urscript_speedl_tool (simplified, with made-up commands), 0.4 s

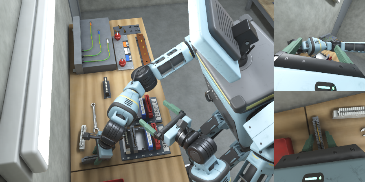R -171 1096 523, -41 91 -9, -21 0 98, 40. L 67 802 553, -69 7 72, 72 1 69, 110. Base. Camera 1122, 0 77 63, 100 0 0

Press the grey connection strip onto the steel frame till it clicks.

right: speedl(in_tool([-0.001, -0.001, 0.000, 0.00, 0.00, 0.01]), a=5)
right: rq_move(255)
left: speedl(in_tool([0.000, 0.000, 0.000, 0.00, 0.00, 0.00]), a=5)
left: rq_move(0)
set_base([0.000, 0.000, 0.000])
